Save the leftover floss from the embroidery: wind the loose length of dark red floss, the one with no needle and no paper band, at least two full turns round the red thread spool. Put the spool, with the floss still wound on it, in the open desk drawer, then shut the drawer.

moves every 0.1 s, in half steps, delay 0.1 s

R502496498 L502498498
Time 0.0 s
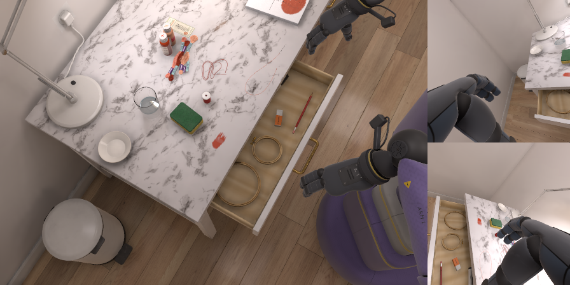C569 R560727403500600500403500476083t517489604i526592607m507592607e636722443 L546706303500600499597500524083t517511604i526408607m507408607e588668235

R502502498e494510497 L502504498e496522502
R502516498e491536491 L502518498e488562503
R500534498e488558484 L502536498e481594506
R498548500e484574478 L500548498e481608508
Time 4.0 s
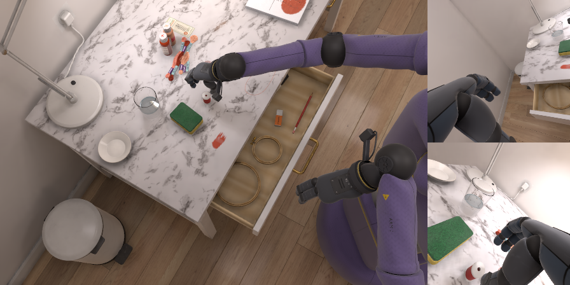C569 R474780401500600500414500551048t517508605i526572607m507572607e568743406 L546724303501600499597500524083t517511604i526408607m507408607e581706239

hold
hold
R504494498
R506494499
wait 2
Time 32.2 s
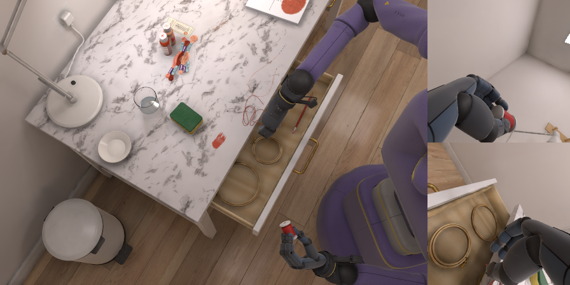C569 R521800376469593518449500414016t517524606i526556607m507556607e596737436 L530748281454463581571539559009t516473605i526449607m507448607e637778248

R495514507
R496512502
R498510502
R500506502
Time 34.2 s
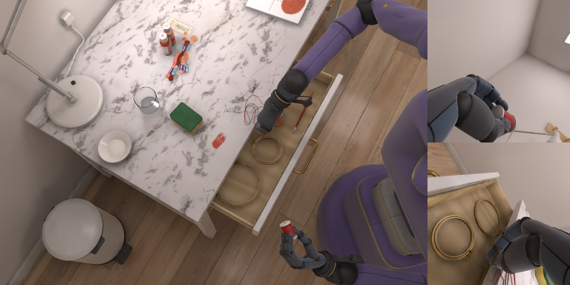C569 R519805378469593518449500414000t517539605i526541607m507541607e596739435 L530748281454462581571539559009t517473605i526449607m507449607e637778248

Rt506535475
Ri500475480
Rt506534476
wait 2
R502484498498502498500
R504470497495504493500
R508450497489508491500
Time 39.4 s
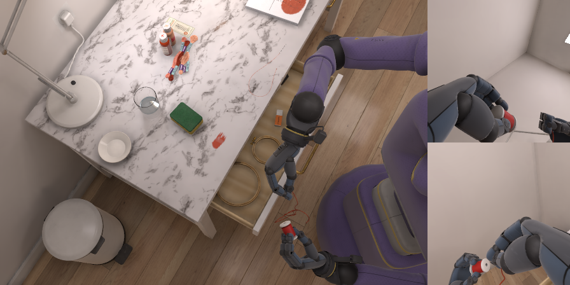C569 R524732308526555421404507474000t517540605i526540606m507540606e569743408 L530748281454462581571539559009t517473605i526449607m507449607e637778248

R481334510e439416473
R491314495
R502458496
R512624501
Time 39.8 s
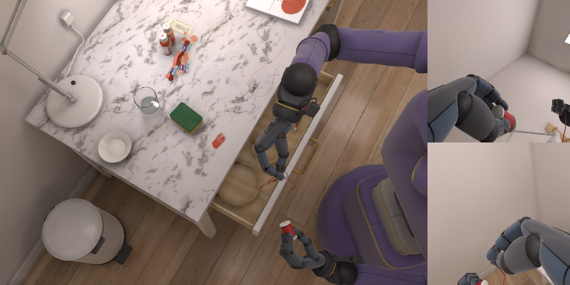C569 R520704310526555420404507473000t517540605i526540606m507540606e560730403 L530748281454462581571539559009t517473605i526449607m507449607e637777248

R515680506
R508538501
R495374495500502502500
R489318493
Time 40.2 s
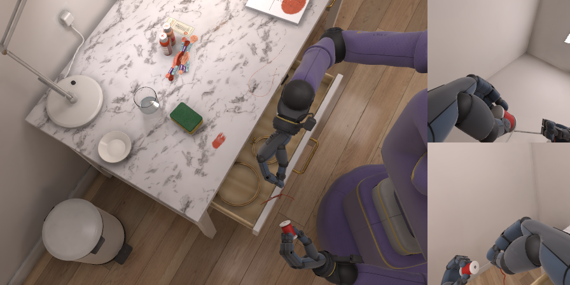C569 R521721311526554420404507474000t517540604i526540606m507540606e563735405 L530748281454463581571540559009t517473605i526449607m507449607e637777248

R502460496
R512622503e545562531
R515680506
R506540503
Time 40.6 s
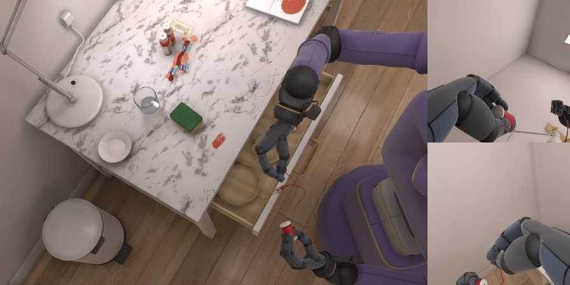C569 R521723311525555420404507474000t517540604i526540606m507540606e567740408 L530748281454462581571539559009t517473605i526449607m507449607e637778248

R495374495 Lt498483494i500515492m500504499
R491318493
R502460496
R512622503
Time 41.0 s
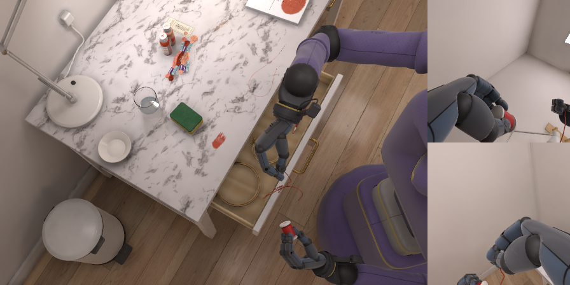C569 R520704310525555420404506474000t517540604i526540606m507540606e560730403 L530748280454462581571539559009t517473605i526449606m507449606e637778248

R515678506
R508538503
R495374495e450434476
R491318493
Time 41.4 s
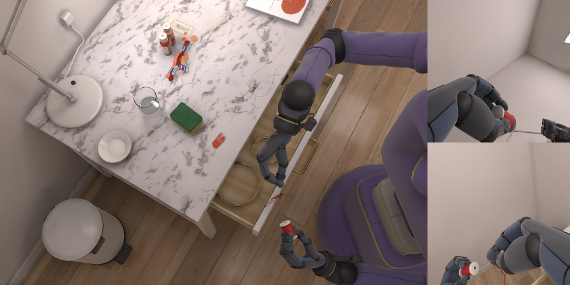C569 R521715311525555420404506474000t517540604i526540606m507540606e563735405 L530748281454463581571540559009t517473605i526449606m507449606e637778248

R502460496
R512624501
R515680506
R508538503
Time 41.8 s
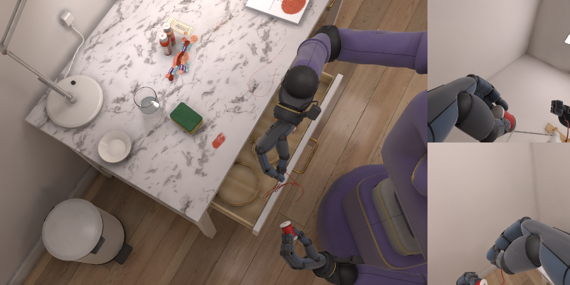C569 R521723311525555420404507474000t517540604i526540606m507540606e567740408 L530748281454462581571539559009t517473605i526449606m507449606e637778248

R494374497
R489304493
R497370496
R502450498
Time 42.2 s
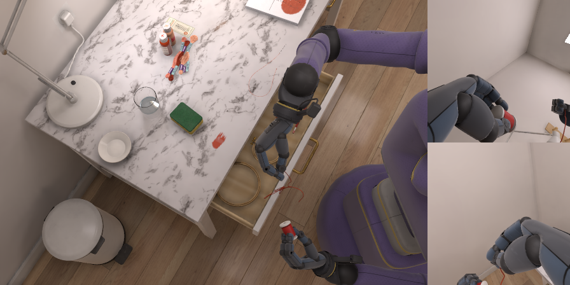C569 R520701310525555420404506474000t517540604i526540606m507540606e557726401 L530748281454462581571539559009t517473605i526449606m507449606e637778248

R502494500
hold
hold
hold
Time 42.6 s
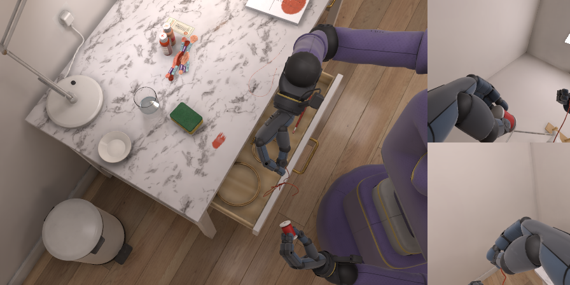C569 R520699310525555420404507474000t517540604i526540606m507540606e557726401 L530748281454462581571539559009t517473605i526449606m507449606e637778248

hold
hold
hold
R504500500
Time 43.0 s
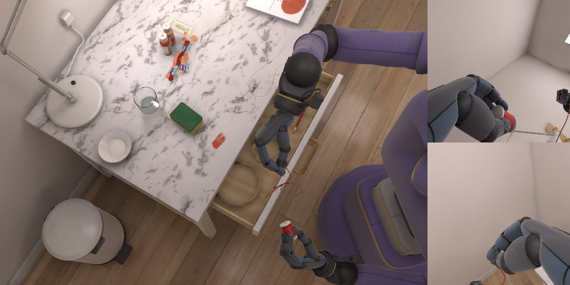C569 R520699310525555420404507474000t517540604i526540606m507540606e557726401 L530748281454462581571539559009t517473605i526449606m507449606e637778248

hold
hold
R502496498
hold
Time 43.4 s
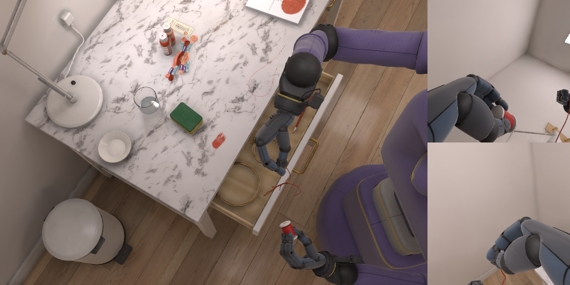C569 R520699311525555420404507474000t517540604i526540606m507540606e557726401 L530748281454462581571539559009t517473605i526449606m507449606e637778248

hold
hold
hold
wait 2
R511522489
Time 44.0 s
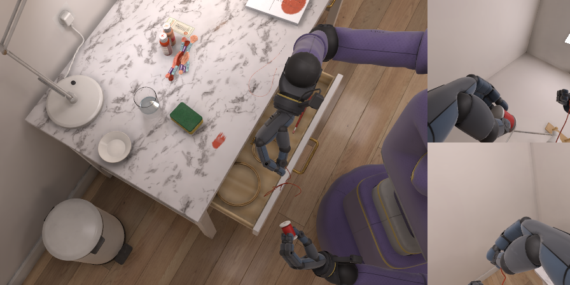C569 R520699310525555420404507474000t517540604i526540606m507540606e557726401 L530748281454462581571539559009t517473605i526449606m507449606e637778248

R520548480
R528572471
R530582465
R533584460e523548497
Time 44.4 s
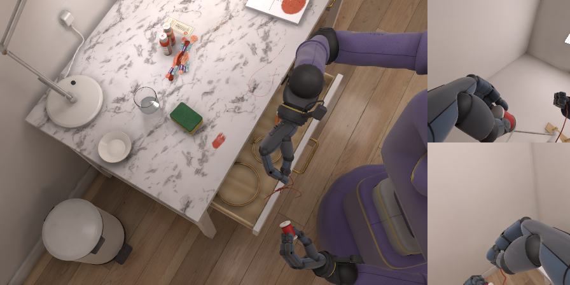C569 R524711306525555420404507474000t517540604i526540606m507540606e561735401 L530748281454462581571539559009t517473605i526449606m507449606e637778248

R535580456
R538570448500498500500
R539560440
R535544444
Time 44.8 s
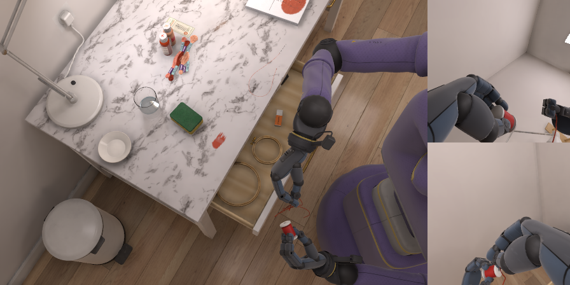C569 R531728296526555420404507474000t517540604i526540606m507540606e564744396 L530748281454462581571539559009t517473605i526449606m507449606e637778248

R524528450502498500500
R492502451508488497500
R458484449517478494500m500486491
R435484452515472490500
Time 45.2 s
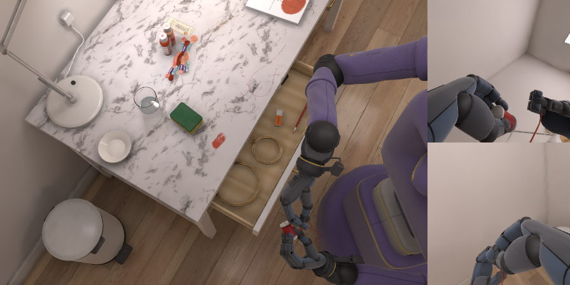C569 R532732285531558425406510468000t517540604i526540606m507540606e560741385 L530748281454462581571539559009t517473605i526449606m507449606e637778248

R430496459510470485500
R433514474500472482500
R435530484492476481500 Lt502482494i500514494m500508497
R444548495484482478500
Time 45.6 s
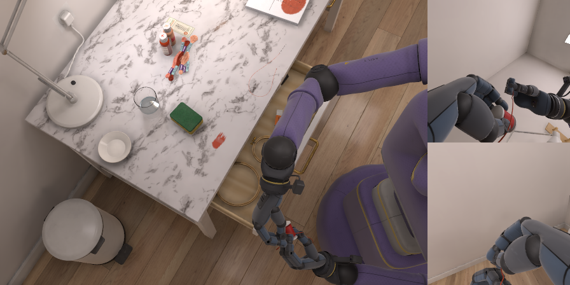C569 R516735277556554437418523447000t517540604i526540606m507540606e555734372 L530748281454462581571539559009t517473605i526449606m507449606e637778248

R453562504479486477500
R470574519474494479500
R487576529470504480500 Lt499487496i500509496m500505498
R509574539470512482500
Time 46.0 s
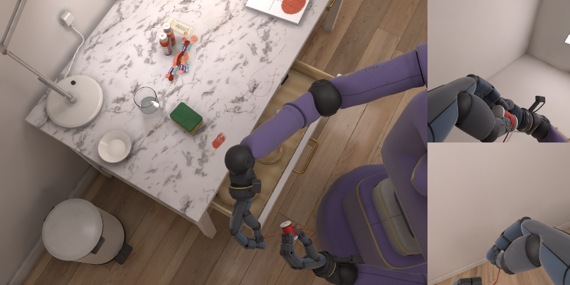C569 R510748279566534433425525439000t517540604i526540606m507540606e559741367 L530748281454462581571539559008t519474605i526450606m507450606e637778248

R529564544471520489500
R547548548476526495500
R559532545482530498500
R565514542488530503500e579560582
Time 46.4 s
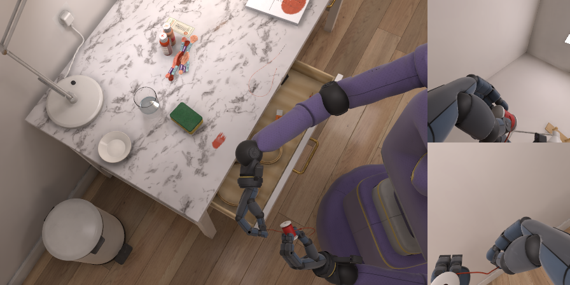C569 R516760288556516419417520447000t517540604i526539606m507540606e574760381 L530748281454462581571539559009t519474605i526450606m507449606e637778248

R572496535495530507500
R573480529503530510500
R566462518509526513500e537502563
R560450507512520516500e524502535
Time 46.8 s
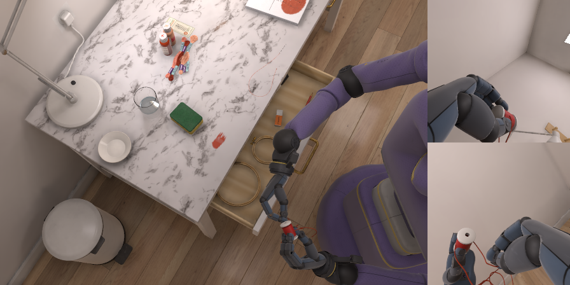C569 R529759296535518408406514467000t517540604i526539606m507539606e587765398 L530748281454462581571540559009t519474605i526450606m507449606e637778248

R551438496520516517500
R540428487528512515500
R519420476532506516500
R502422466535498512500
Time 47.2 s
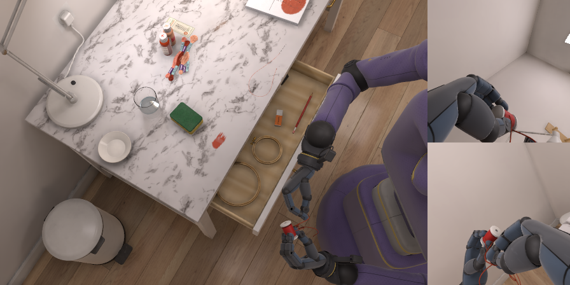C569 R538746294522537410402507479000t517540604i526539606m507539606e583764394 L530748281454462581571540559009t519474605i526450606m507449606e637778248

R481430457533488508500
R463440451532478502500
R447456451527472497500
R435472454519470490500
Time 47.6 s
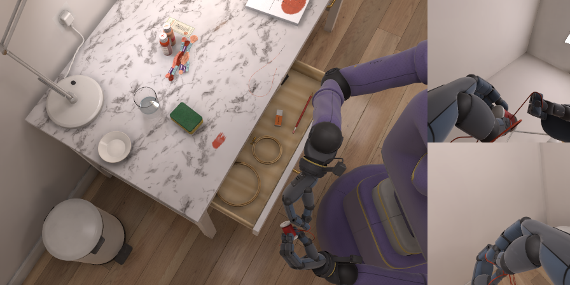C569 R531732284532559426406510467000t517540604i526539606m507539606e564749380 L530748281454462581571539559009t519474605i526450606m507449606e637778248

R432494462510470485500
R433512470502472484500
R436530480494476481500e483466458
R441544491486480478500e491478461
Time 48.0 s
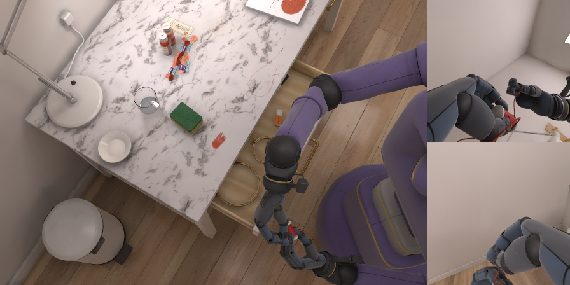C569 R519733277552557436416521450000t517540604i526539606m507539606e557738369 L530748281454462581571539559009t519474605i526450606m507449606e637778248

R447558504481486478500
R464570514475492477500
R483576526470500478500
R504576537470510482500
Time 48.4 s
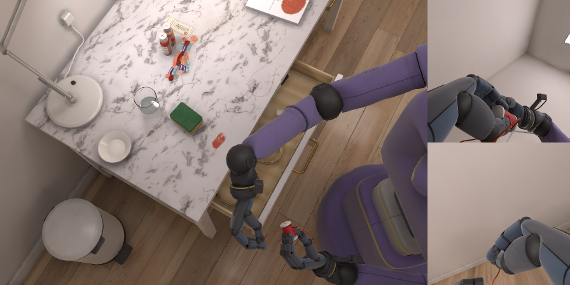C569 R510749279567532433425525438000t517540604i526539606m507539606e559742364 L530748281454462581571539559009t519474605i526450606m507449606e637778248

R523568543471518487500
R543554547475524493500
R557538547480530498500
R567518544486532502500
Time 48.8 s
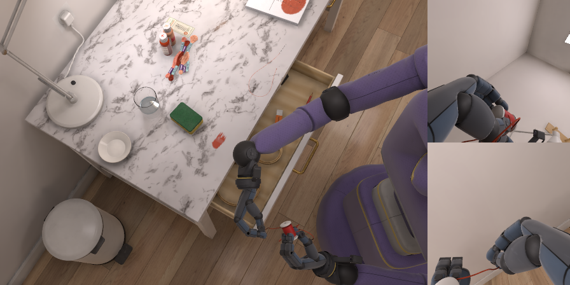C569 R515760288557516420418520446000t517540604i526539606m507539606e575761376 L530748281454462581571539559009t519474605i526450606m507449606e637778248

R572500537493530505500
R573480529501530510500
R576460521508530515500
R570440508516524518500
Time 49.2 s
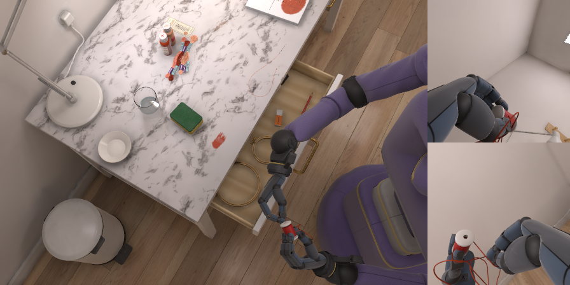C569 R529759295536518408407514467000t517540604i526539606m507539606e592770390 L530748281454462581571540559009t519474605i526450606m507449606e637778248

R557428497524518519500
R536422482530510518500
R517420472533504514500
R494424463535494510500
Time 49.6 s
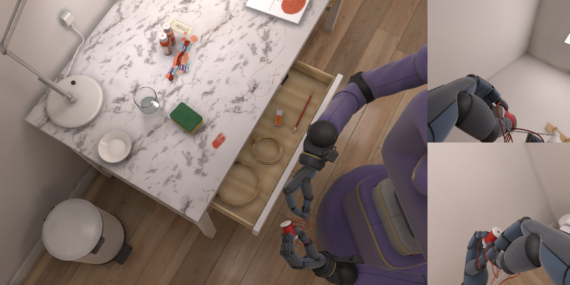C569 R538743293521542412402506479000t517540604i526539606m507539606e587768386 L530748281454462581571539559009t519474605i526450606m507449606e637778248

R475430457534484506500
R455444452530476502500
R443462451525472495500i500476481
R435482456515470490500
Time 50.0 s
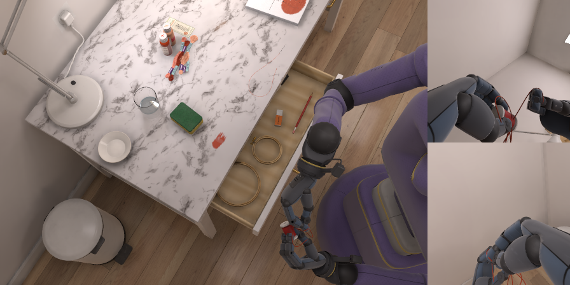C569 R532733284531558425406510468000t517540604i526539606m507539606e566752374 L530748281454462581571539559009t519474605i526450606m507449606e637778248

R432500464508470485500e453432458
R433518474498474482500e465442470
R435532484492478481500e478458467
R444548495484482478500
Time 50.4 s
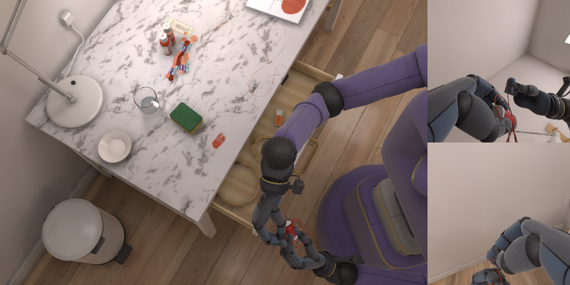C569 R518734277553555436417522449000t517540604i526539606m507539606e558740366 L530748281454462581571539559009t519474605i526450606m507449606e637778248

R453562504479486477500
R470574519475494477500
R488578531470504480500
R511574540470512484500
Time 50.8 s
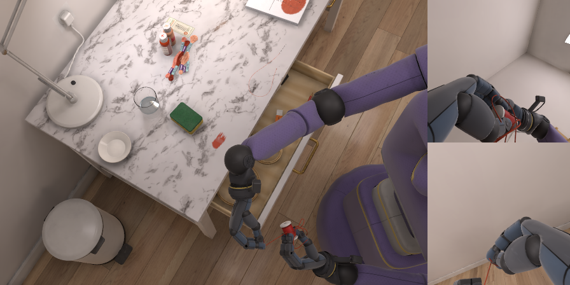C569 R510748279567534433425526439000t517540604i526539606m507539606e561744362 L530748281454462581571539559009t519474605i526450606m507449606e637778248

R529564546471520489500
R547548548477526493500e577592564
R559532545482530498500e586584573
R556516535488526501500
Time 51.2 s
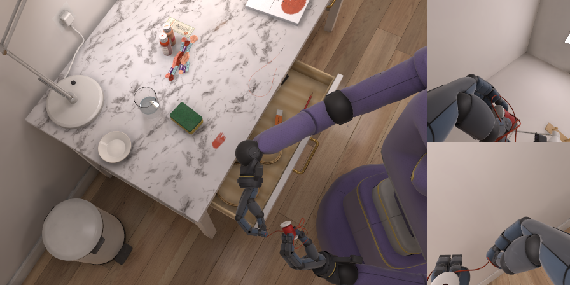C569 R517761289553515417416519449000t517540604i526539606m507539606e577763375 L530748281454462581571539559009t519474605i526450606m507449606e637778248

R532504518
hold
hold
hold
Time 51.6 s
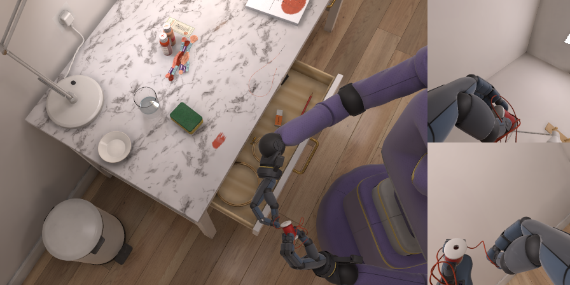C569 R521762292548513413413518454000t517540604i526539606m507539606e583767379 L530748281454462581571539559009t519474605i526450606m507449606e637778248

hold
R502496500
hold
R514494504500504502500
R541488515501518506500
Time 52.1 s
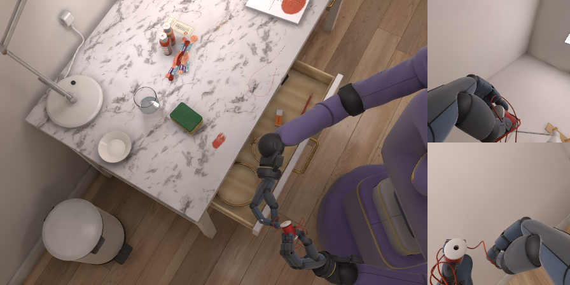C569 R522761292547513413412517455000t517540604i526539606m507539606e583767380 L530748281454462581571539559009t519474605i526450606m507449606e637778248

R566478524505528511500
R572460521510528515500
R565444510516522518500
R551432496522516519500
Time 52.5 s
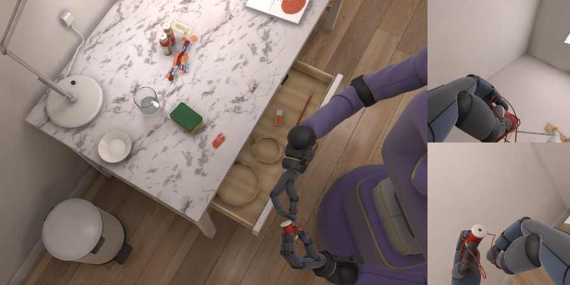C569 R534754296528524407404510473000t517540604i526539606m507539606e595772389 L530748281454462581571540559009t519474605i526450606m507449606e637778248

R536426484528512515500
R515422474533504514500
R498426466533494512500
R479434459531486508500
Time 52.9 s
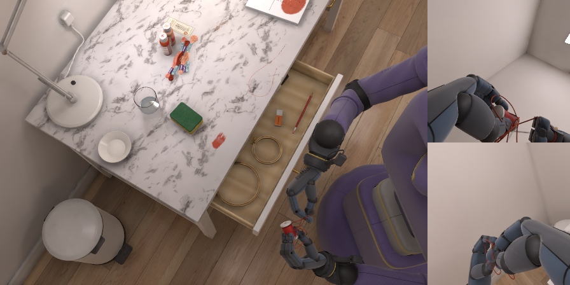C569 R538739291522547414403506478000t517540604i526539606m507539606e583767381 L530748281454462581571539559009t519474605i526450606m507449606e637778248

R463444453530480502500
R447458453525474495500
R439476454517470490500e426414459
R434496462510470487500e438418477
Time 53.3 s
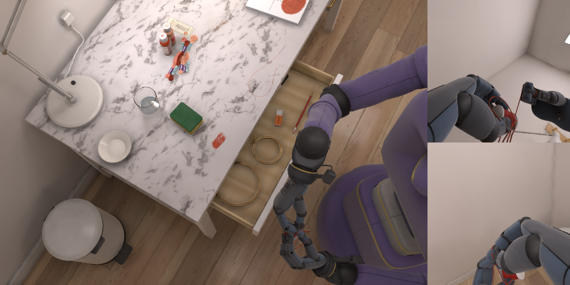C569 R528732281539560430409514462000t517540604i526539606m507539606e564750371 L530748280454462580571539559008t520474605i526450606m507450606e637778248

R431512472502472484500e454428480 Lt499485496i500511496m500506498
R431528484492476479500e473452471 Lt499487496i500509496m500505498
R439540491486480478500 Lt499484495i500511495m500506498
R450556500481488478500 Lt499483494i500513494m500508497
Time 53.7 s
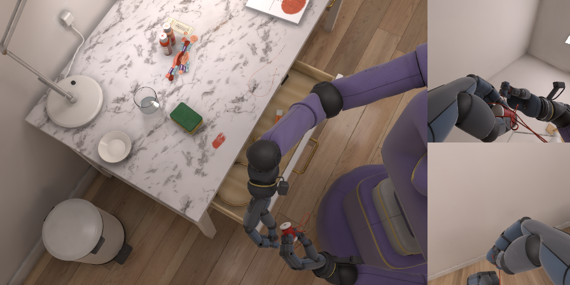C569 R514737277560550437421525444000t517540604i526538606m507538606e558739365 L530748280454462580571539559008t520472605i526449607m507449607e637778248

R462566512474494479500 Lt499482494i500514494
R481574524470502480500
R502576534470508482500 Lt498488496i500510496m500506498
R523568543471516487500
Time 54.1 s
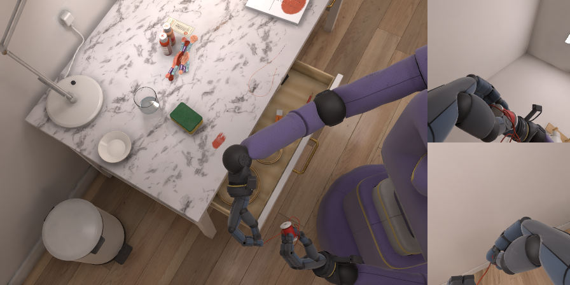C569 R510752281566527430425524439000t517540604i526538606m507538606e562746364 L530748281454462581571539559007t520472605i526449607m507449607e637778248

R539556547475522491500
R553540547480528496500e581586568
R562522542486530500500e584572570
R545508526492520501500e557544545
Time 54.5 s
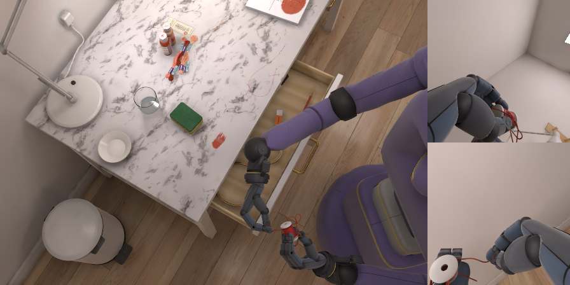C569 R519761291551514415414518452000t517540604i526538606m507538606e579764377 L530748281454462581571540559008t520473605i526449607m507449607e637778248

R519500510
hold
hold
hold
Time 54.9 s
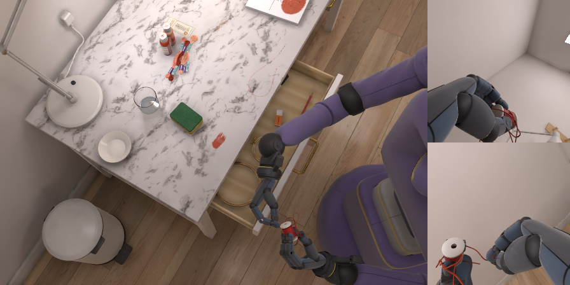C569 R521762292548513413413518454000t517540604i526538606m507538606e582767380 L530748281454462581571539559008t520473605i526449607m507449607e637778248

hold
hold
R533490512501512506500
R564480524503526510500
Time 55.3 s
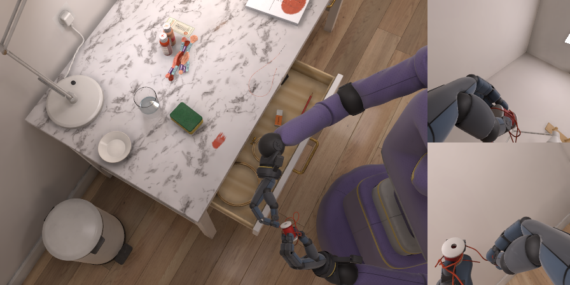C569 R523761293545514412411517457000t517540604i526538606m507538606e585768382 L530748281454462581571539559008t520473605i526449607m507449607e637778248

R578466523509528513500
R571448512514524516500
R557434499520520518500e520508498
R542428489526514517500e489500475
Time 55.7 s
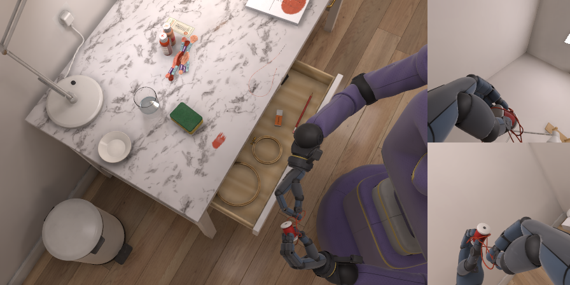C569 R537752296526528407403509476000t517540604i526538606m507538606e595772389 L530748281454462581571539559008t520473605i526449607m507449607e637778248

R521424478530506516500
R504426470533498512500
R486434462533488508500
R471444458532480504500
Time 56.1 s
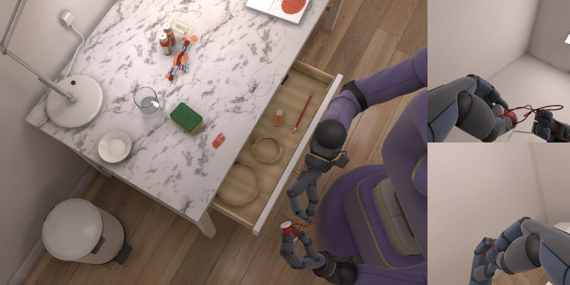C569 R537738290523550417403506477000t517540604i526538606m507538606e580765379 L530748281454462581571539559008t520473605i526449607m507449607e637778248

R455458456527474497500
R443474457521472492500e422416461
R436492462512470487500e437422472
R433508470504470482500e450430478
